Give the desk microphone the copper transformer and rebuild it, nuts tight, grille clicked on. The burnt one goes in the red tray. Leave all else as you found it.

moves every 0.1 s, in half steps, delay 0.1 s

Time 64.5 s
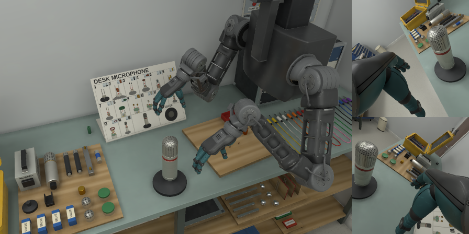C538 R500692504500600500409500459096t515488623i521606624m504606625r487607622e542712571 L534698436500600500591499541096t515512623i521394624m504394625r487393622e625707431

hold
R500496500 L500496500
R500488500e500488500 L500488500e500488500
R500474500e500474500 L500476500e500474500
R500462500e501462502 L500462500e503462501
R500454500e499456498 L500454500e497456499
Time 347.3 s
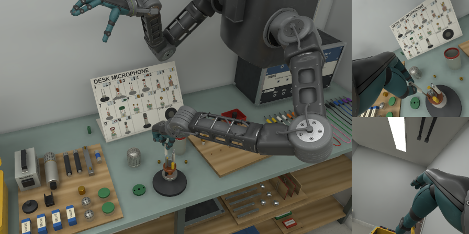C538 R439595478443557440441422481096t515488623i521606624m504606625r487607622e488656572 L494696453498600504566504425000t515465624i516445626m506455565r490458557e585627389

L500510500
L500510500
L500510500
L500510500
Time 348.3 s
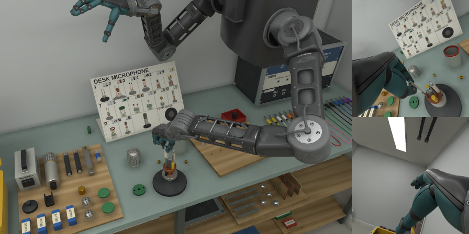C538 R439595478443557440441422481096t515488623i521606624m504606625r487607622e488656572 L494699454498600504566504425000t515465624i516445626m506455565r490458557e585628390

L500530500
L500546500
L500550500
L500550500
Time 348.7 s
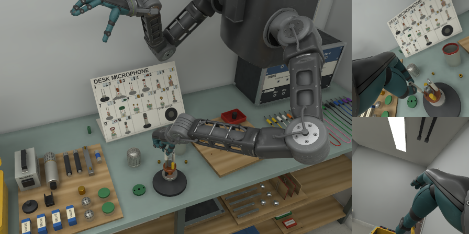C538 R439595478443557440441422481096t515488623i521606624m504606625r487607622e488656572 L494704453498600504566504425000t515465624i516445626m506455565r490458557e584630391

L500544500
L498532501
L498520501
hold
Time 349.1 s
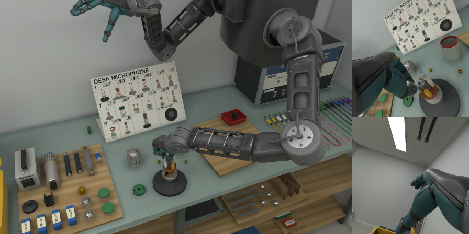C538 R439595478443557440441422481096t515488623i521606624m504606625r487607622e488656572 L494713454498600504566504425000t515465624i516445626m506455565r490458557e583634393

L499502498
hold
hold
Lt501495499i501504499
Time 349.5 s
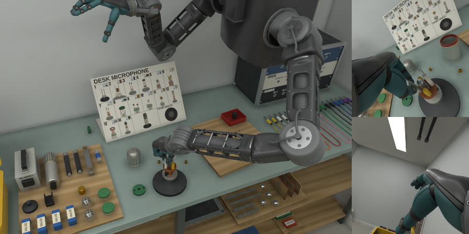C538 R439595478443557440441422481096t515488623i521606624m504606625r487607622e488656572 L494715453498600504566504425000t515465624i516445626m506455565r490458557e583635393

Lt500501500i500501500
Lt500502500i500498500
Lt499504500i499496500
L500500500t500505500i499492500m500500502r500501502
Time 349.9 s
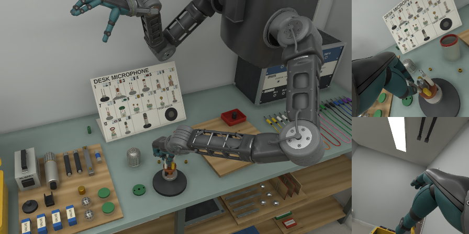C538 R439595478443557440441422481096t515488623i521606624m504606625r487607622e488656572 L494715453498600504566504425003t516467625i516444626m506455565r490458557e583635393

Lt500504500i499493500m500502504r500501505
Lt500501500i500496500m500501503r500501505
Lt500499500m500502505r500501505
L500490500r500501504
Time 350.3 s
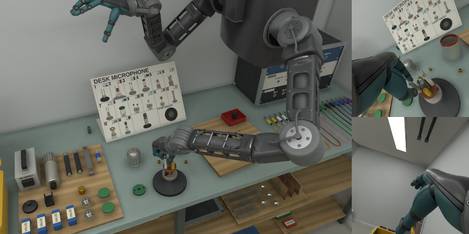C538 R439595478443557440441422481096t515488623i521606624m504606625r487607622e488656572 L494715453498600504566504425010t515471625i515437626m506456568r490459561e583635393

L500474500m500501504
L500452500r500500502e504476488
L500436500m500499502e505470485
L490444497500502500500e498476488
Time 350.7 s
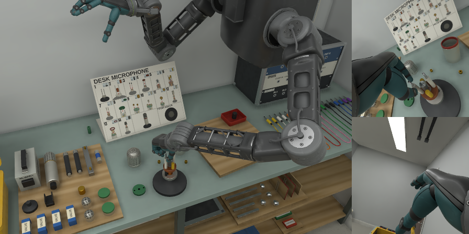C538 R439595478443557440441422481096t515488623i521606624m504606625r487607622e488656572 L494710453498600504566504425008t515470625i516436626m506458572r490460565e584632392

L476470492500504500500
L455508489499510498500m500499501
L437544486497514499500
L429572482497518499500
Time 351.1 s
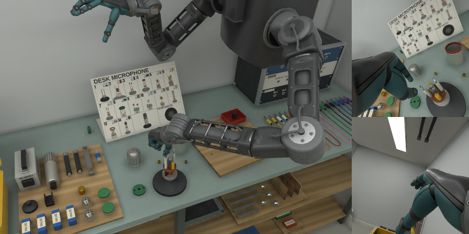C538 R439595478443557440441422481096t515488623i521606624m504606625r487607622e488656572 L490703452498600504563504423008t515470625i516436626m506457574r490460566e581630391

L431588482497520499500
L438596483496522500500
L443602485496522501500
L455602489496518501500
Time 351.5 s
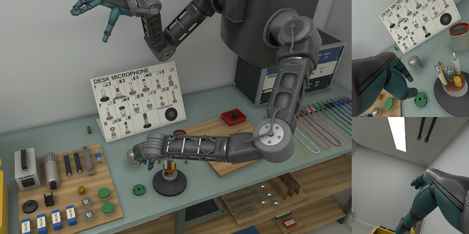C538 R439595478443557440441422481096t515488623i521606624m504606625r487607622e488656571 L476720448500600502552502415009t515470625i516436626m506456574r490460566e566640401

L471600492496516501500
L485582495496512501500
L494556496
L497528497
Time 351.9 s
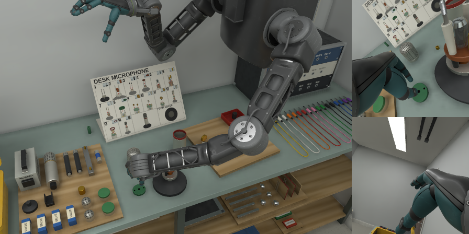C538 R439595478443557440441422481096t515488623i521606624m504606625r487607622e488656571 L470741447500600501541500409009t515470625i516436626m506456574r490460566e553649417

L499510496
hold
hold
hold
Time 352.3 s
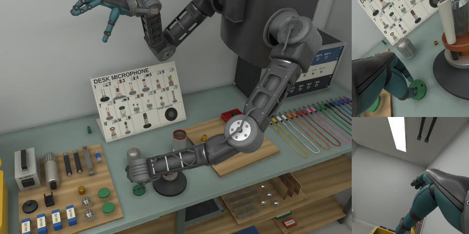C538 R439595478443557440441422481096t515488623i521606624m504606625r487607622e488656572 L470743447500600500541500409009t515470625i516436626m506456574r490460566e553650418

hold
Lt500501500i499498500m500500501
Lt499510502i500488502m499500509r500501505
Lt499525502i501474502m498486535r499499525
Lt500535499i505465499m497464547r498473550
Lt501532496i504471496m498442538r497446550
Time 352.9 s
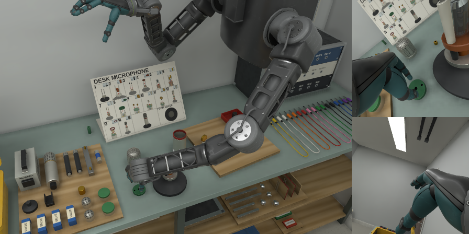C538 R439595478443557440441422481096t515488623i521606624m504606625r487607622e488656572 L470743447500600500541500409025t514480627i515424628m506456588r490462574e553650418

Li504483496m500456517r498437528
Li502493498m501474502r500462506
Lm500488499r500482498
Lr500492499
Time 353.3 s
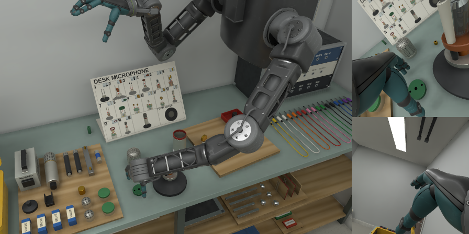C538 R439595478443557440441422481096t515488623i521606624m504606625r487607622e488656572 L470743447500600500541500409096t515511623i520394624m504401626r487401623e553650418

hold
Lm500499500
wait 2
L500514500500502500500t499492502i500504501m500505500r500505500
L500528500502504499500t500483502i500512501m500512500r500512500
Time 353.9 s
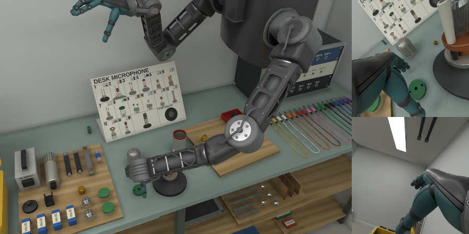C538 R439595478443557440441422481096t515488623i521606624m504606625r487607622e488656572 L470743447500600500541500409096t515512623i521394624m504394625r487393622e553650418

L500534500502504499500i500513501m500512500r500511500
L500528500t500494500i500512500m500512500r500511500
L500516500t500497500i500504500m500505500r500504500
L500506500i500504500m500505500r500504500
